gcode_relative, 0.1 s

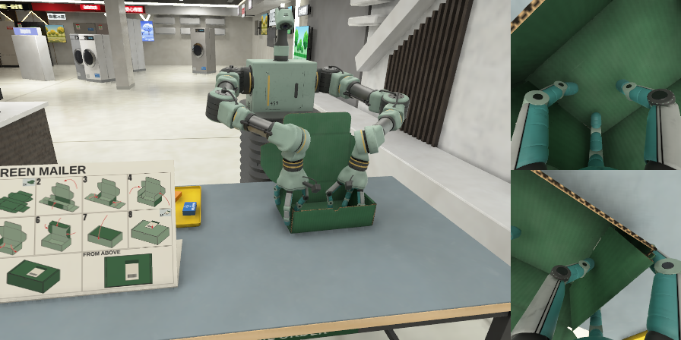R 586 -96 46, -8 8 -99, 0 -100 -8, 75, tips 0 -11 149, 54 32 147, -54 31 147. L 566 86 21, -2 -19 -98, -12 -97 19, 64, tips 0 42 146, 31 -21 146, -35 -20 146. Base. Camera 1437 -387 553, -90 18 -39, 19 98 2

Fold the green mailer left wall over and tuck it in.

T1 G91 G1 X0.7 Y-1.3 Z0.3 A-0.2 B0.4 C0.0 S56.6
T1 M100 (index) -1.8 -0.9 0.0
T1 M100 (middle) 1.0 -1.5 0.0
T2 G91 G1 X0.0 Y0.0 Z0.0 A0.0 B0.0 C0.0 S67.3
T2 M100 (index) 1.1 0.1 0.7
T2 M100 (middle) -1.0 -0.1 -0.1
